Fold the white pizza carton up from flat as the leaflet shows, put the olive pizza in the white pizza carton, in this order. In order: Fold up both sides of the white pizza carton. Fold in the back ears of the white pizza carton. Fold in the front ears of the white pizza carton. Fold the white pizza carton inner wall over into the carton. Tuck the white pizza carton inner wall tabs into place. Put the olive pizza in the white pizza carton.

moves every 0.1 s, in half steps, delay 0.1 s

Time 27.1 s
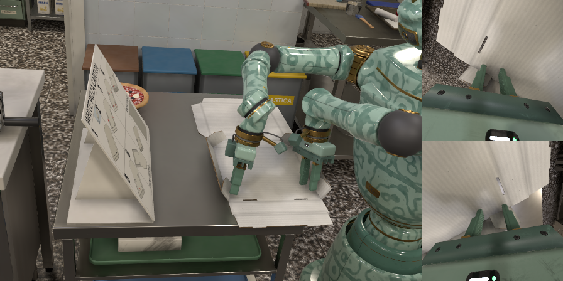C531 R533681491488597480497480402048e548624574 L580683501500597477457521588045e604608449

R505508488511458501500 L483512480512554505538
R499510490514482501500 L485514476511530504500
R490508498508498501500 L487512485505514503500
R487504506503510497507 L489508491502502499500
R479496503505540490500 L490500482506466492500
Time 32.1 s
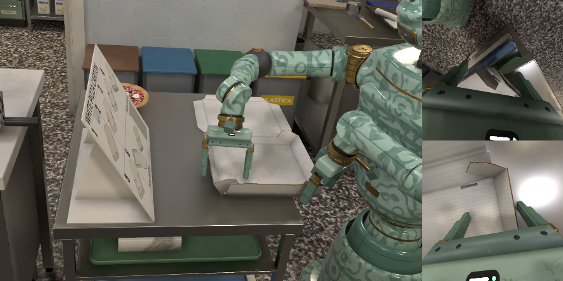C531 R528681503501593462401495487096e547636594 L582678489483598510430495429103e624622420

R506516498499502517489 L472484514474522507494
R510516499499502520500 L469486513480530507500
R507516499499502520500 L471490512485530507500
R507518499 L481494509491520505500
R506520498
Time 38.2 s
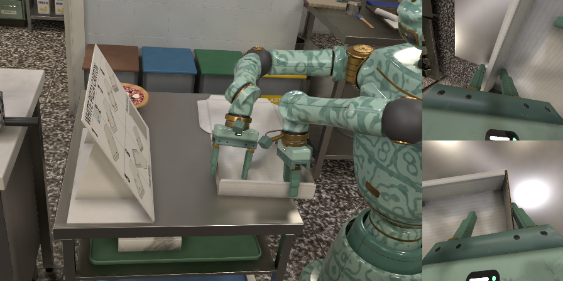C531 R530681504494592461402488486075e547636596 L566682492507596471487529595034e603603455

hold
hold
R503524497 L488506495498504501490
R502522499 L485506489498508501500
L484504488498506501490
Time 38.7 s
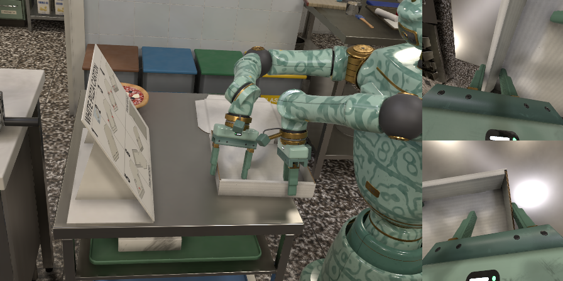C531 R530680504494592461402488486075e547636596 L566681491506596471491529595031e603602455

L487502488497500500490
R504522499 L491500489496500501490
L492500491496498501490
L492500494496498501490
L492500494497498503490
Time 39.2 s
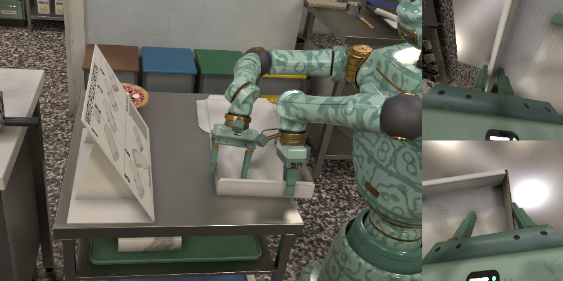C531 R529680504494592461402487487076e547636596 L565681490506596471491529595020e604602454

L492500497497500503500
hold
hold
L492504499503500503500
L489506499510500502500
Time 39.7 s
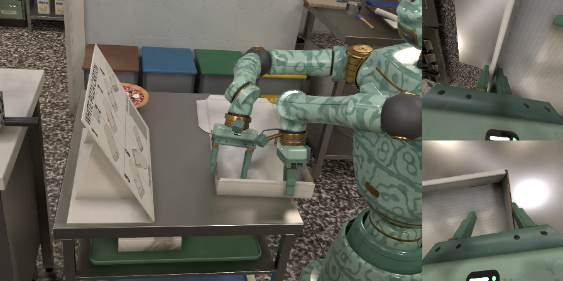C531 R529680504494592461402487487076e547636596 L565681489506596472492529595017e604602453

L487508501514500504500
L489508502515500503505
R506518498 L491506502515500503500
R506512498 L494506502515498503505
R507496496 L495506504517498504505
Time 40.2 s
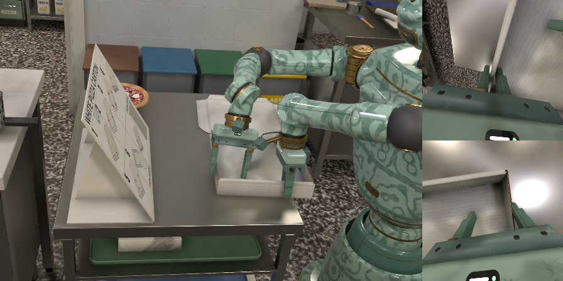C531 R529680504494592461402487486076e547636596 L564682489504599486492515599013e606605446

R509476492503500500500 L495506504518498503505
R511454482507502499500 L498506504518500503505
R512442471513502497500 L500506503515498503505
R517450459519504494500 L501506502511498501505
R521468448525508492500
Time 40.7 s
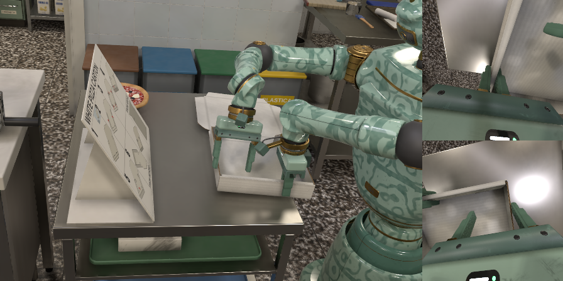C531 R532671498496595470401492488078e547627586 L563682490502600500490500600009e609609439

R524488448526508491500
R523504456523506493500
R512510471515504495500
R505512488 L500504500501500502505
R503514497 L501504502
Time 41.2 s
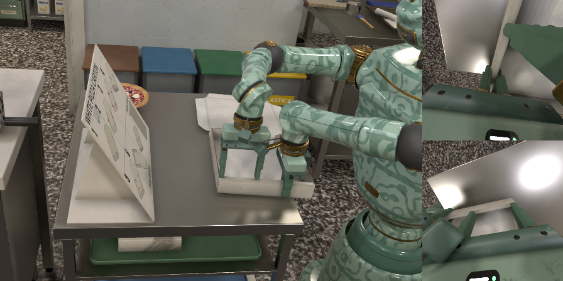C531 R536671489501599486400500492077e550622568 L563683490503600500491500600009e609609439

R501516502 L501506502
R502516499501500502500 L501508502
R500522500 L501512502
R500528500 L501514502
R500532500 L501516502
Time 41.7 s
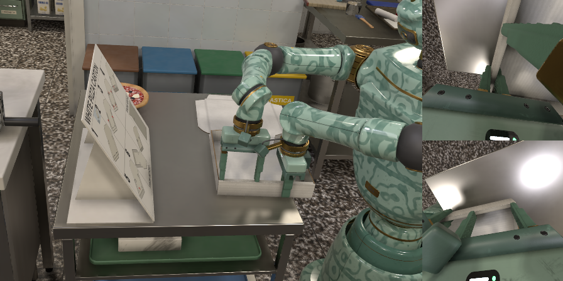C531 R536672489501599486400500491076e550623567 L563683490502600500491500600009e609609439

R500532500 L501516502
hold
hold
hold
hold
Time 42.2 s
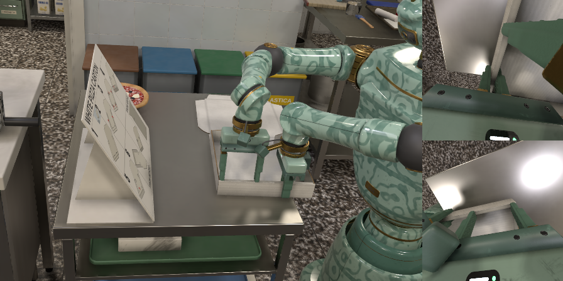C531 R536672489502599485400501491076e550623568 L563683490502600500491500600009e609610439

hold
hold
R500520497
R500508500
R497486508 L501508502
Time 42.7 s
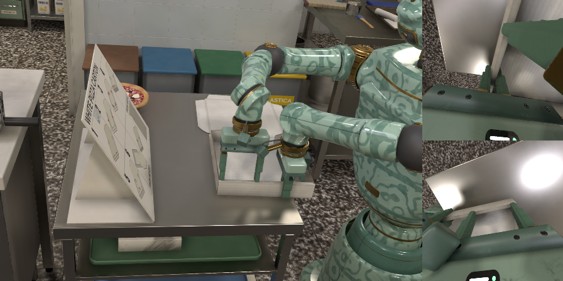C531 R536672489502599486400501491076e550623567 L563684490502600500491500600009e609610439

R488464523501504507500 L500504500
R474452552499508511500 L494502500
R463456577498512513500 L483504499502498499500
R455468595497512515500 L470504499502496499500
R450476604499514517500 L459506496
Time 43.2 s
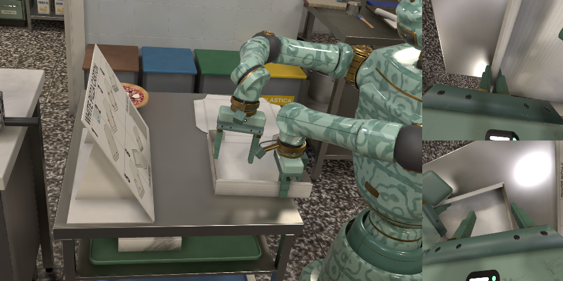C531 R528663504491599485400491499077e548616583 L560684490503600501491500600009e608610441

R448480608500516516500 L447508493500494500500
R448478611499516514500 L437510491500494500500
R448480608499514514500 L438512493501494502500
R447480610500516516500 L445512492501494502500
R448478608500516516500 L461512494
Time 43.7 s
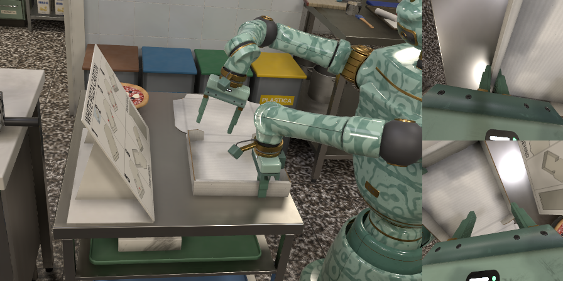C531 R515657533474596487404476513077e550614609 L545683488503600501487500599009e602613449

R448478608500516516500 L475514495
R448478608500514516500
R448480608500514516500
R449480606500516516500 L497512500
R454482596499514514500
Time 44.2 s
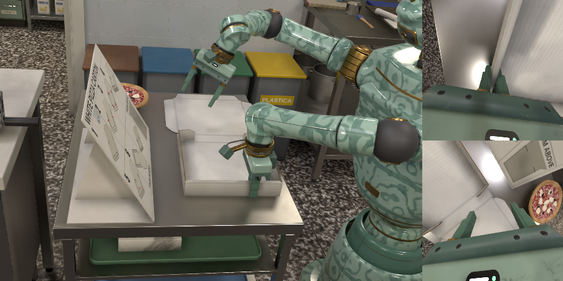C531 R502651562459591490411463526077e558614630 L542684488502600500486500599009e601614451

R464484574499510511500
R475490551501508507500
R487496522
R495500507501502502500
hold
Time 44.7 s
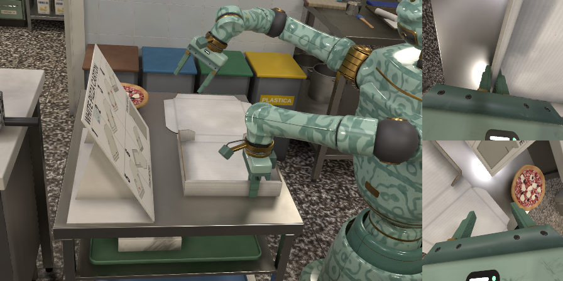C531 R496648573453588493415457532077e562616636 L542684488502600500486500599009e601614452

hold
hold
hold
R497502497
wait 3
L500500500500500500500
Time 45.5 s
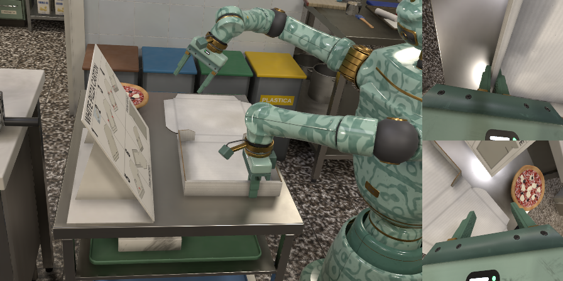C531 R496649573453588493415457532077e561616636 L542684488502600500486500599009e601614452

hold
hold
hold
L500500500500500500510
L500504500
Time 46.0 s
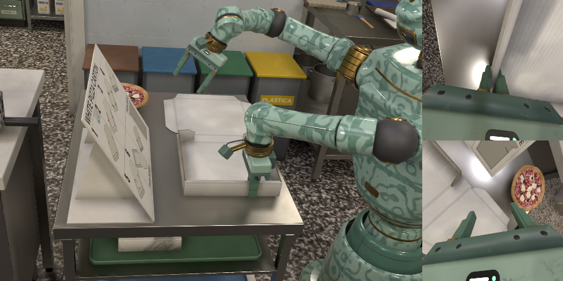C531 R496649573453588493415457532077e561616636 L542684488502600500486500599017e601614452

L500508500502498499500
L502510499
L502510499500500500518
L500500500500500500500
L501484502500500500511
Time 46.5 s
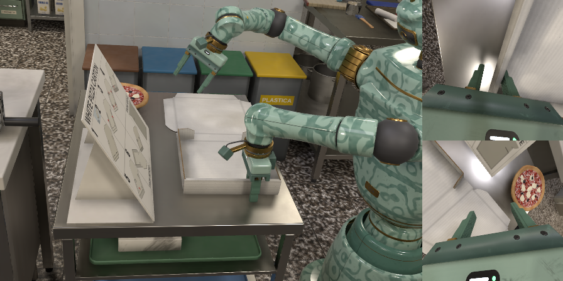C531 R496649573453588493415457532077e561616636 L542684487502600501486499599037e601614451

L498458501500498500500
L499432498500494503509
L497424500501486510500
L494428500500476518503
L493444498501474520500
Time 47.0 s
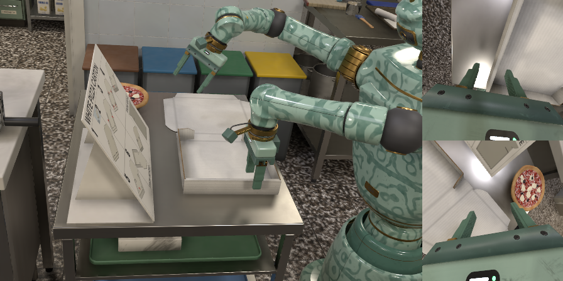C531 R496649573453588493415457532077e561616636 L541668488495600501476497597059e605605449

L496462498503476519500
L497480500502484514500
hold
hold
hold
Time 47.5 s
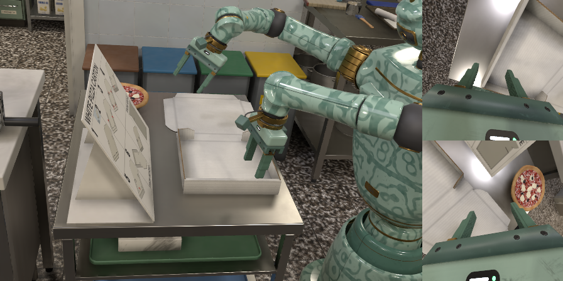C531 R496649573453588493415457532077e561616636 L540663487485599501465493593059e607602446

hold
R500502497494504500500
R496508495486510496500
R495516494476516494500
R492520494468524491500e501530507
R490522495461532489500e504540510
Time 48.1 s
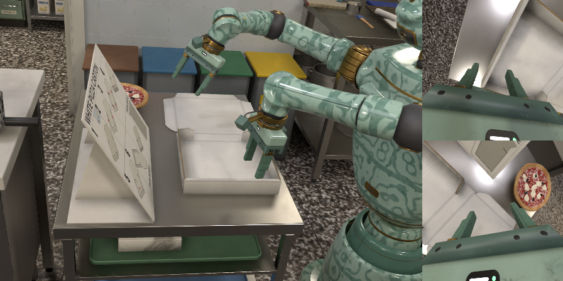C531 R494652572456588485418467547077e562619637 L540663487485599502465493593059e607602446

R487524501456538486500e506544513
R484526506449544484500e510546518
R478524514445550479500e517548522
R474520525442558479500e517544522
R472516538441562477500e522540526
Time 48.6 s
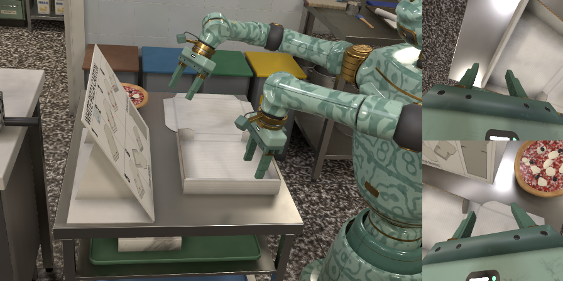C531 R489658574459583462445511583077e565631641 L540663487485599502465493593059e607603446

R468512549439564476500e526536527
R466506561439566476500e529532528
R468504570442566476500e533528529
R468498576445564479500e533520529
R469492577450560482500e529514525
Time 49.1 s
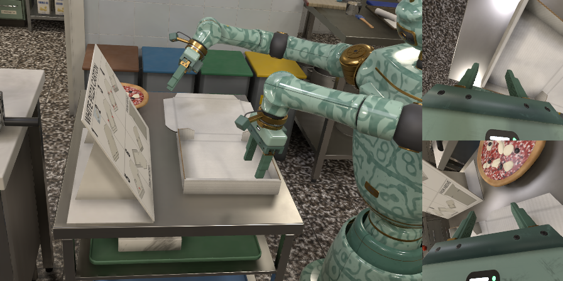C531 R480660591449568448504563578077e573639649 L540663488485599502465493594059e607603446

R472488577454554484500e527508522
R478486572457548487500e526504520
R481484564462542490500e520502517
R483484554471534494500e517498514
R487486543478526496500e515498511
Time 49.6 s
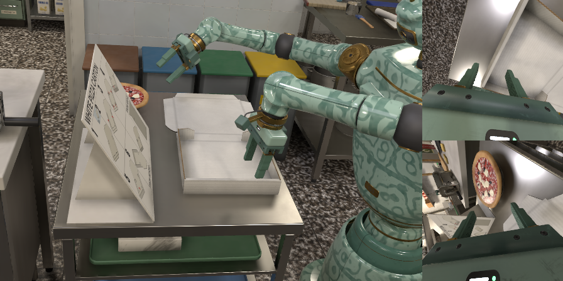C531 R474656609434556449539583540077e579640654 L540663488485599502465493594059e607603446

R494488529485516497500
R497494515492508497500
R500496506
R500498500500502500500
hold
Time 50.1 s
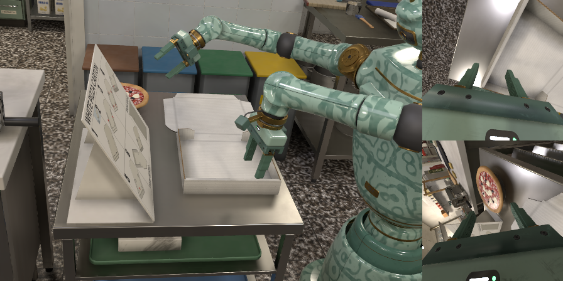C531 R473655613431553450543585531077e580640655 L540663487485599502465493593059e607603446

hold
R497506497498498504497 L507492486498500504500
R491516492495498507495 L512484468496500511500
R481530482494500511495 L518470442493502519500
R472540474490500516495 L525458422491504526500
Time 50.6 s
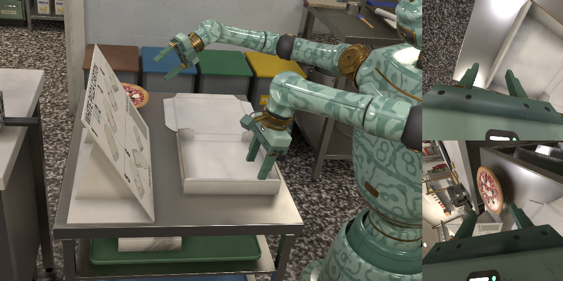C531 R470658611429548449539587528069e580643653 L542660481478597499466493594059e612600439

R465546469489500518495 L529454411491504529500
R461544467489500518495 L529456414491504529500
R458534467490500516496 L522464433493502522500
R458526470492500512500 L514476458495500515500
R461520473492500509500 L507488481
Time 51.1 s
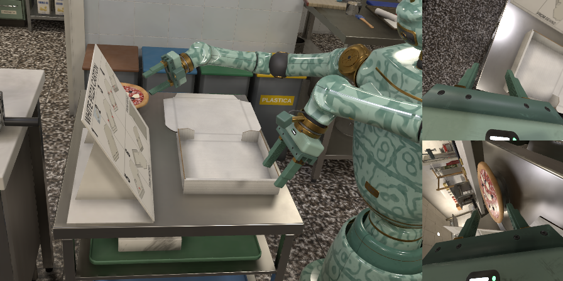C531 R460669603424533445526594520060e573657642 L548650463457590494470492595059e630596423

R466514474494500508500
R477506480
R485504486498500504495
R493500495498500504500 L503498500
R499494498498502504495
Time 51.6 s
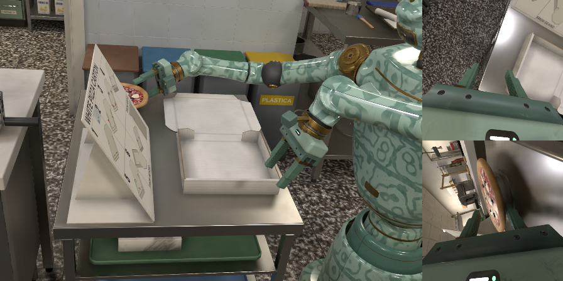C531 R454671599422527443521596516055e569661635 L548650462456590493470493595059e630596423

R501490502497502505500
R501486502495500507495
R501486502494500508500
R503484500494500508495
hold
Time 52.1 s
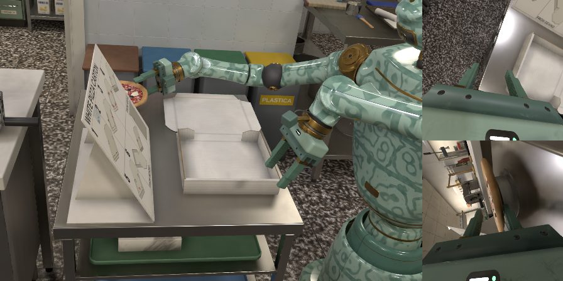C531 R454668599420520443516598512041e570663635 L548650462456590493470493595059e630596423

R503494500498500501495
R501498502
R501498502500500500495
hold
R503498500500500500495
